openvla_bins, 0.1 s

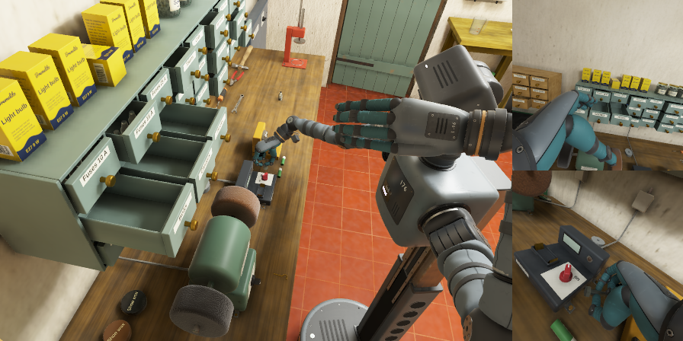R 25 -16 1437, -14 88 46, -97 -3 -26, 1, tips 18 33 106, 19 55 108, 7 44 65, -10 42 57, -22 41 52. L 184 -84 544, -38 -11 92, 91 11 39, 96, tips 15 12 123, 21 -106 124, 4 -106 125, -13 -107 122, -28 -104 102. Camera 1868, 3 -72 -70

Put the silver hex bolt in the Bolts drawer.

126 125 125 128 126 131 0 128 128 128 127 129 128 128 128 129 128 128 128 128 128 128 128 128 128 128 128 128 255 128 128 128 128 128 128 128 128 128 128 128 128 128 128 128
